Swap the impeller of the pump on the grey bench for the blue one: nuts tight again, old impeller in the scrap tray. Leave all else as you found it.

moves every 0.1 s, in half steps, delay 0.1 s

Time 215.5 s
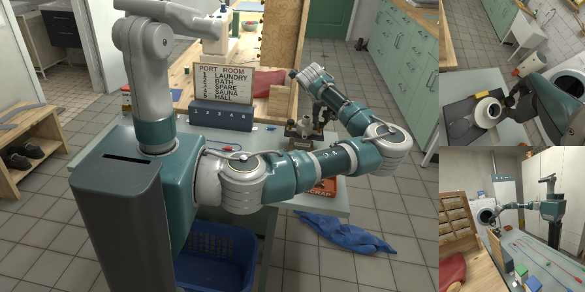C536 R590641477500600501589500546014t511526624i516567625m506544567r491540559l478540554e591602385

R499498498500426500500t501499500m500500501r500500501
R499498496502402499500
R499498496502396499500m500500501
R496496499502398500500m500500501l500500501
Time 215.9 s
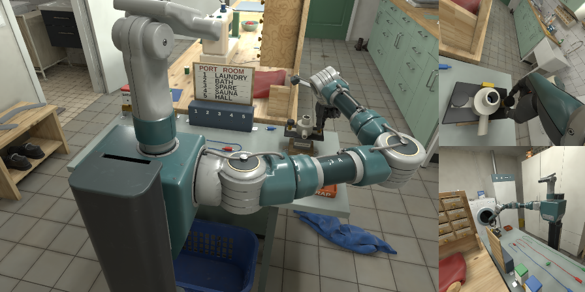C536 R590641477500600500547500588015t512525624i516567625m506544567r491540560l478540554e594604373

R498496501502402500500e506500477
R498496501504404501500
R498496500504404499500
R496498499502402499500t503504500i499498500m500500506r500500506l501499505
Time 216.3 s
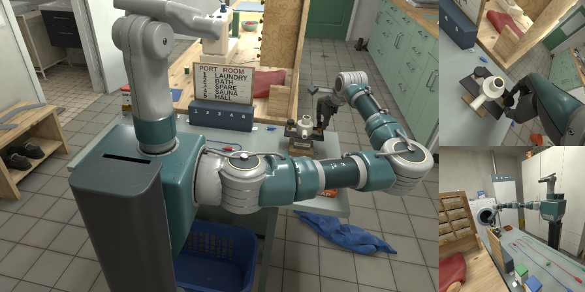C536 R590641477500600500489500599015t512525624i516566625m506544568r491540560l478540555e595604371

R496498499502398499500t503506499i499497499r500500505
R494498499502432500500t503512497i500490497m500500502r499501502l500500501
R496498499500510500500t502519494i502483494m500500497r500500497l501500497e502496490
R497498497498574500500t501521493i503483494r500500497e511486451
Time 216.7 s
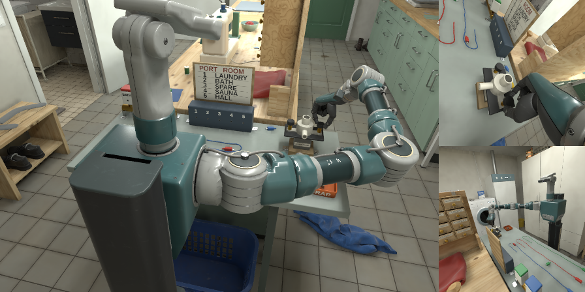C536 R590641477500600500445500584011t515527624i515563624m506543572r490540563l479539557e593605378

R497498495500598500500t501521494i503484495m500500497r500500497l501501497
R499498498500598500500m500500497r500500497l500501498
R498498500500596500500m500500497l500500498
R496500499500596500500t504519494i502482494m500500497r500501497l500500498
